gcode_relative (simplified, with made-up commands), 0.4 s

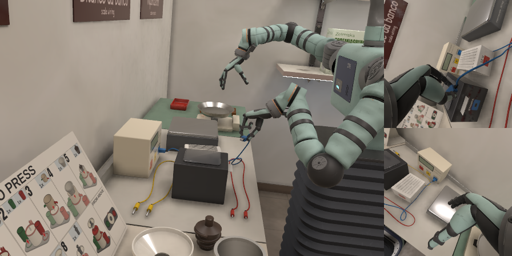R 439 -231 303, -30 21 -93, 95 0 -31, 81, tips 13 -10 103, 18 89 104, 3 90 105. L 395 99 194, 26 25 -93, -93 34 -17, 4, tips 12 -28 104, 15 -52 105, 6 -38 53. Base. Camera 499 1219 574, 7 -95 -31, -99 -10 8

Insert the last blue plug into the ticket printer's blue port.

T1 G91 G1 X-0.9 Y2.2 Z0.6 A-0.1 B-0.1 C0.0 S80.6
T2 G91 G1 X-0.9 Y1.9 Z0.0 A-0.1 B0.0 C0.0 S0.0
M100 (base) 8.2 -13.2 3.5
